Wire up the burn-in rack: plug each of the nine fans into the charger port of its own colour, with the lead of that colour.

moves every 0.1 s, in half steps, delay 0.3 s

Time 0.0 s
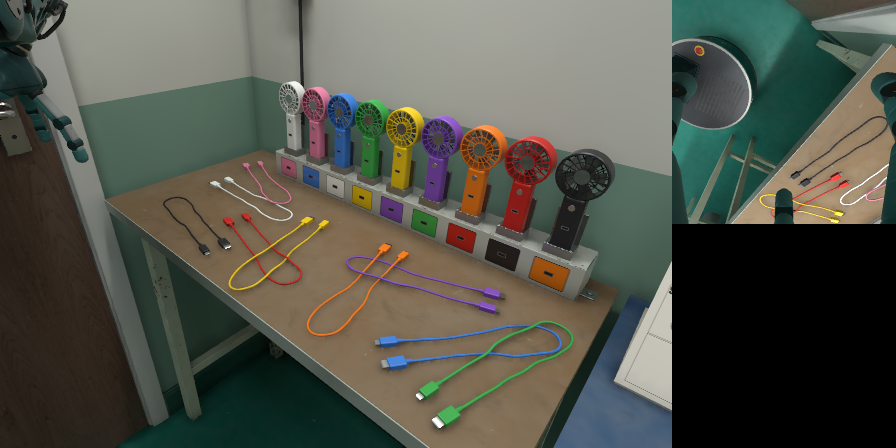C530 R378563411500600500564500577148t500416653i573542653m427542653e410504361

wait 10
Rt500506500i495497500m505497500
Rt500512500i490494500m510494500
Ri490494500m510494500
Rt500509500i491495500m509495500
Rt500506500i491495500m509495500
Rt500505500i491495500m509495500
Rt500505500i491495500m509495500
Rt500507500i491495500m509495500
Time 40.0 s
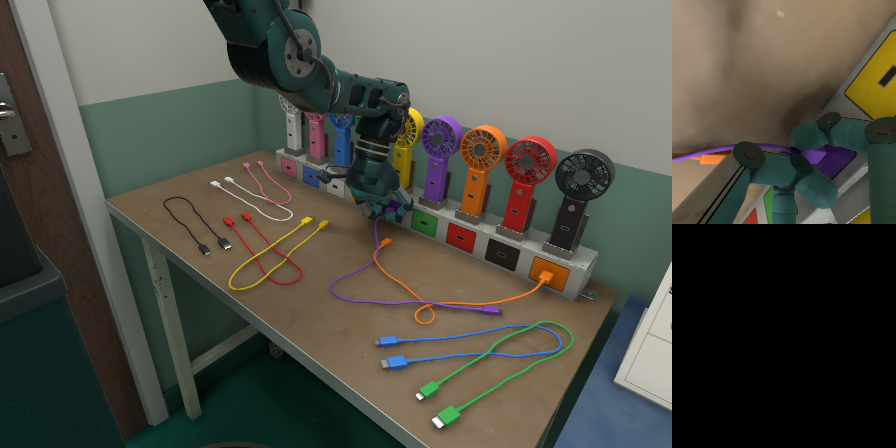C530 R525605429524594523566467567029t500529606i517510637m482510637e483519382

Rt500500501i492495503m508495503
Ri492495502m508495502
Rt500500502i496498503m504498503
Ri498499504m501499504
Ri501501504m498501504
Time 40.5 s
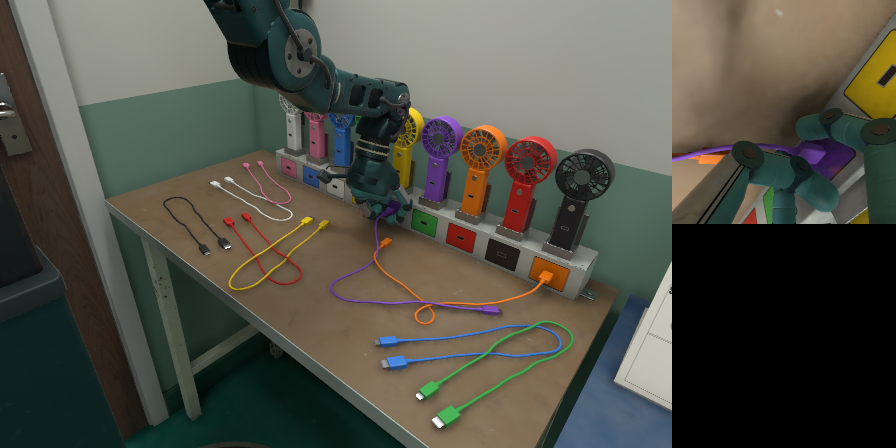C530 R525605429524594523566467567028t500529605i517510644m484509644e483519382

Ri503502505m497502505
R500496500t500489515i489494490m511493490
R497482497t500467528i492495487m508495487
R493466493t500459527i498499487m502499487
R485454487501500499500t500466516i504502490m496502490
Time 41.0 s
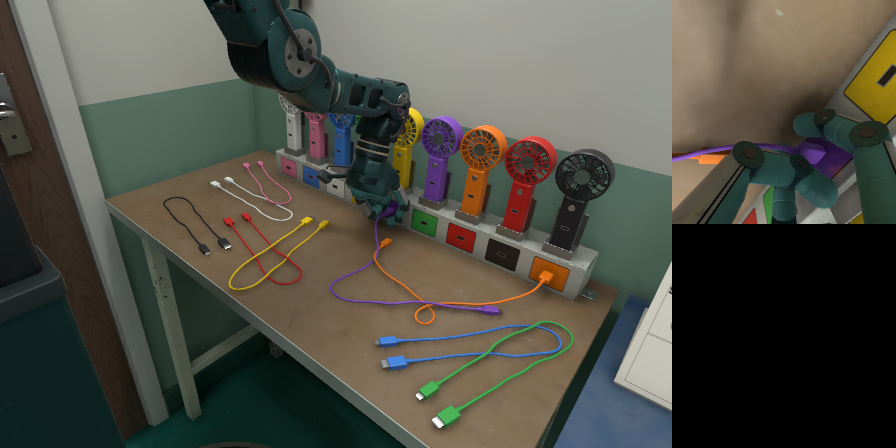C530 R525605429524594523566467567028t500529607i516509650m484509650e483519382

R470456477503498497500t500478508m495503495
R441462467504496496500i502501499m498501499
R420466465506494494500t500497501
R403480476507490496500
R393494491506486497500
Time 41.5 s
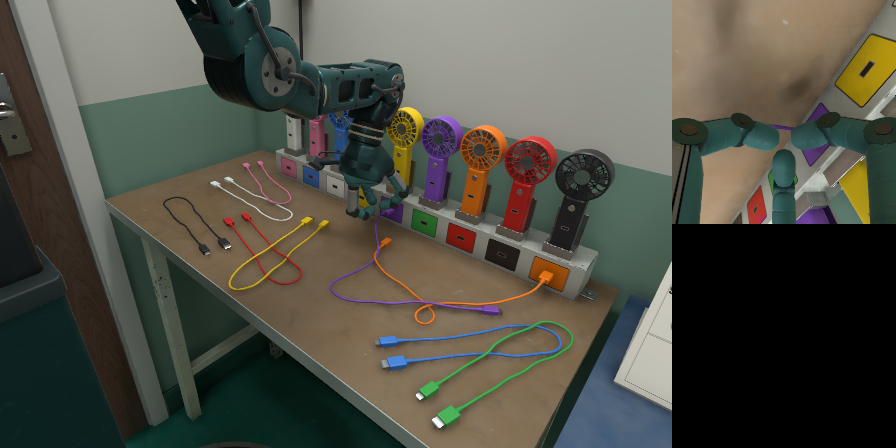C530 R521596425525594525565465568015t500485636i514508635m486508635e477523376

R390506503506482497500
R394510507506482497500
R414510508504486499500
R436506505503490500500
R457504505503494500500
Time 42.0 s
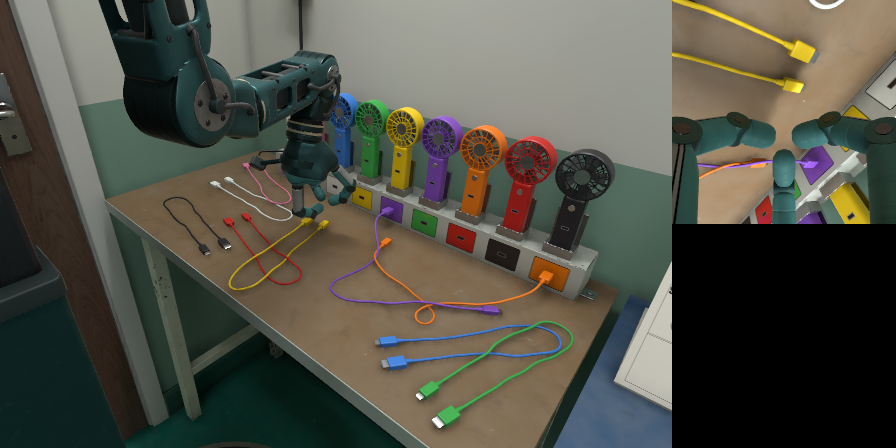C530 R495593422525591532556459572016t500484636i514508636m486508636e460529359

R472504502503496500500
hold
R496500501500498500500
R500500500
hold
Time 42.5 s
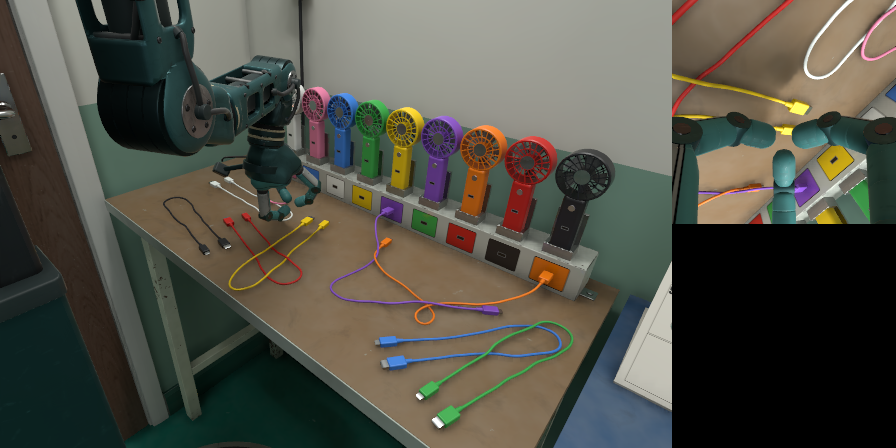C530 R481594423524590536550457575016t500484636i514508636m486508636e456529353

Rt500503507
Rt500509507
Rt500516499
Rt500523484
Rt500523482
Rt500521481
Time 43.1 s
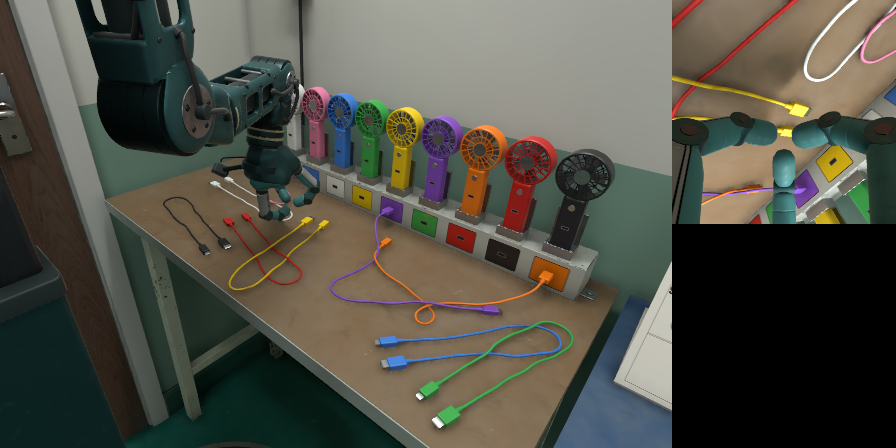C530 R481594423524590536550457575014t500486642i514508636m486508636e456529353

Rt500518483
Rt500516482
hold
hold
R501508504
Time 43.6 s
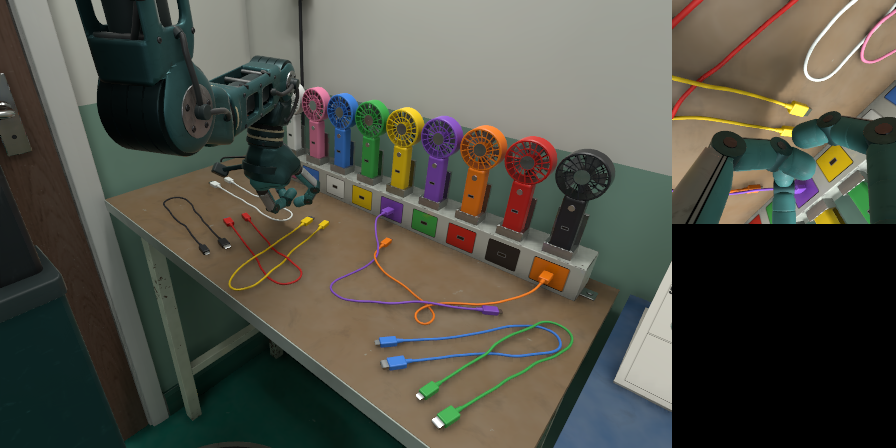C530 R481594423524590536550457575017t500519619i514508636m486508636e456529353

R504516507
R507526513
R509532516500502500500
R511540517t500500498
R509542516
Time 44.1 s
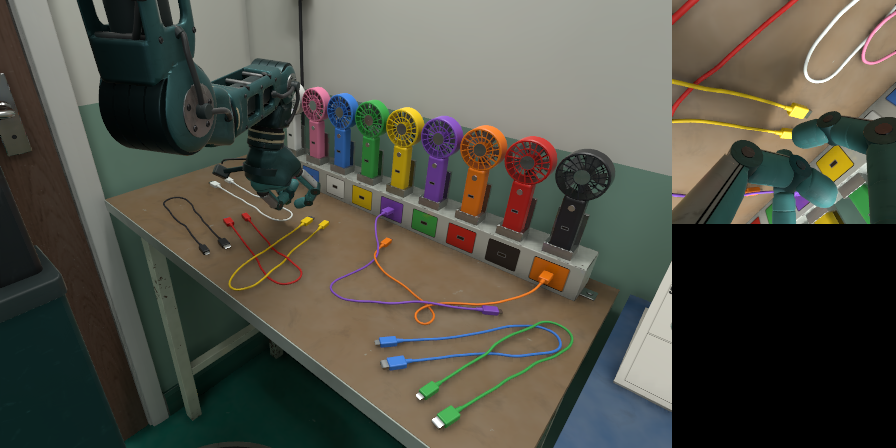C530 R481596424524590536550457575024t500529607i514508636m486508636e457529354

R507536513t500500498
R505528509
R504522504
R501518501t500500501
R501512504
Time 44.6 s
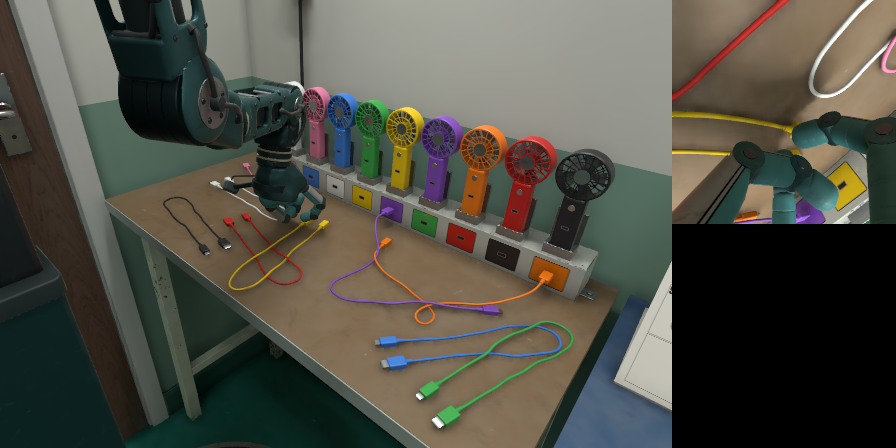C530 R484606428524590536550457575024t500529605i514508636m486508636e459529360

R503506506t500500502
R504502507
R506500506
Rt500500498
hold
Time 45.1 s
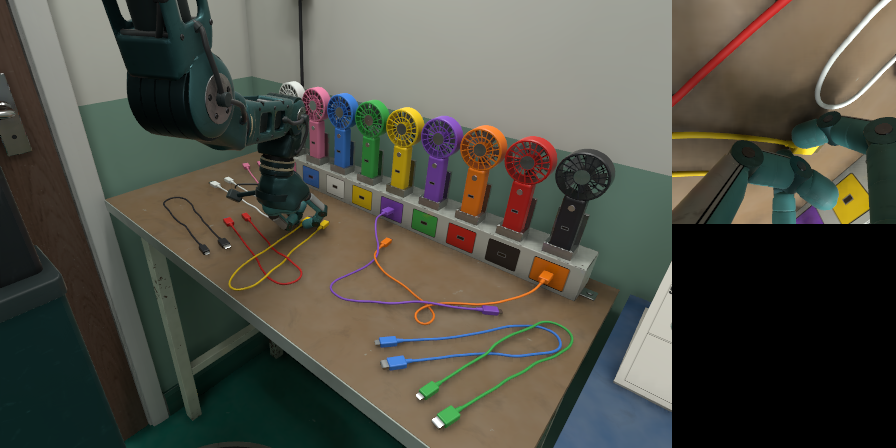C530 R484610429524590536550457575024t500529606i514508636m486508636e460528363

hold
Ri492495502m508495502
Ri487492490m513493490
Rt500500501i487492488m513492488
Rt500500502i487492487m513492487
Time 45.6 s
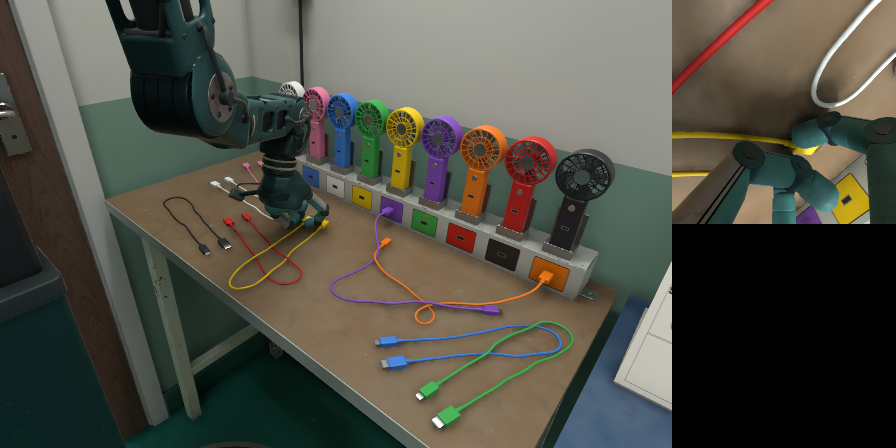C530 R485610430524590536550457575024t500529604i514508636m486508636e460528364

Ri487493487m513493487
Ri488493487m512493487
hold
Rt500500499
Rt500500498
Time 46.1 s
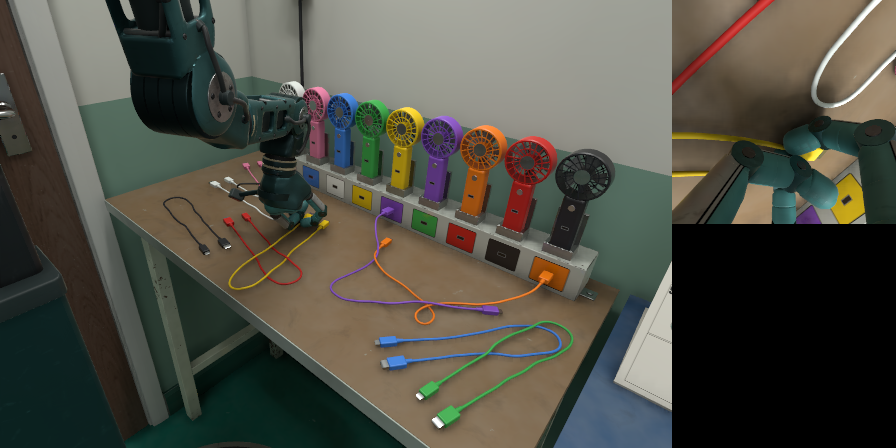C530 R485610430524590536550457575015t500529606i508505633m492505633e460528364

Ri488493489m512493489
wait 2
R500496500
R500492500
R501486499
R506478500499502501500
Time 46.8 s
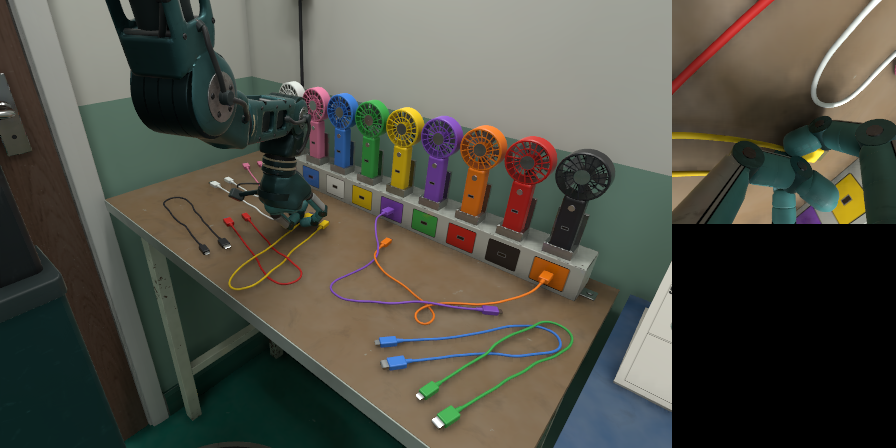C530 R485610430524590536550457575015t500529604i508505631m492505632e460528364

R517466500497506500500
R531458504496510501500
R553474510493516504500
R573498519491520505500
R570516524493518504500
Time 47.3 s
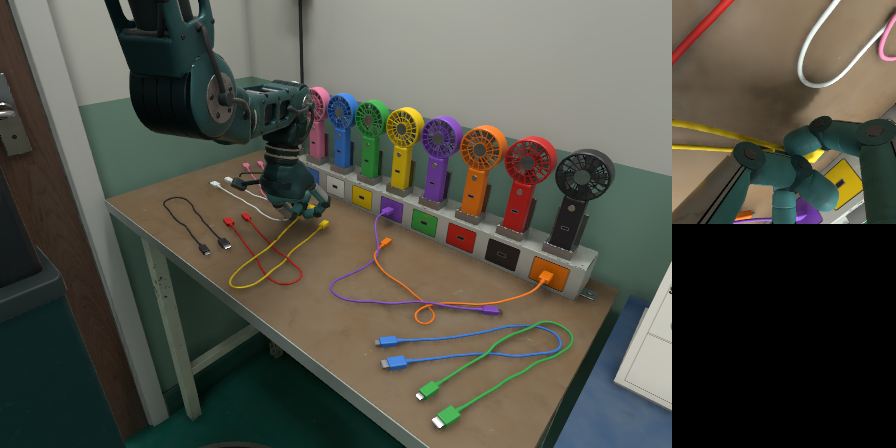C530 R487604430525591534552458574015t500529605i508505631m492505632e460528363

R553522527496510501500
R532520522497504500500
R521512516
R512506510500502500500
R510504507
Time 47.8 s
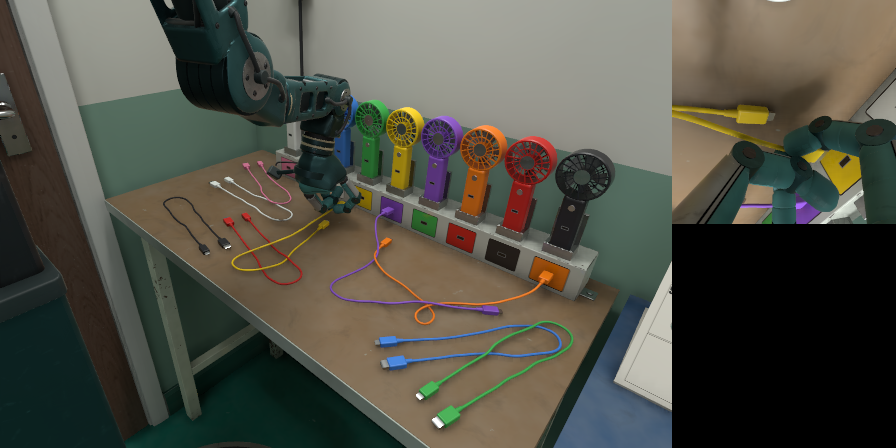C530 R503605435525593526563464569015t500529604i508505631m492505632e469525376

R504504504
hold
hold
hold
R501498501
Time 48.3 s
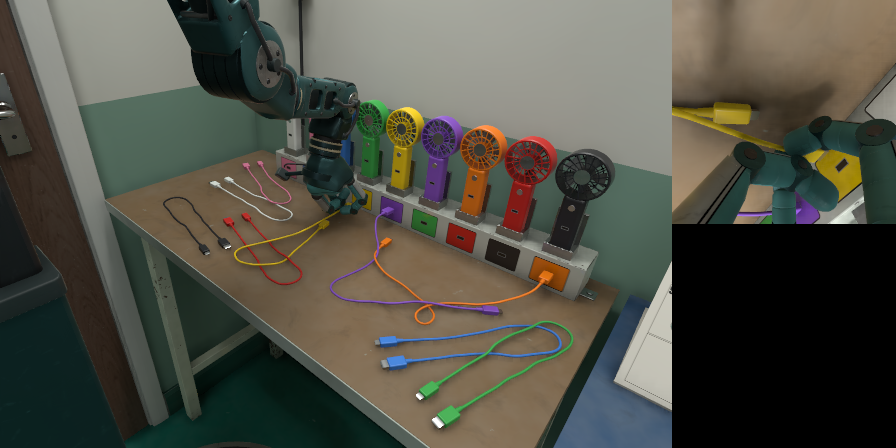C530 R505607438526593526564464568015t500529605i508505631m492505632e472522381

R507496504
R511492506
R511492506500500497500
R510494505
R507496504
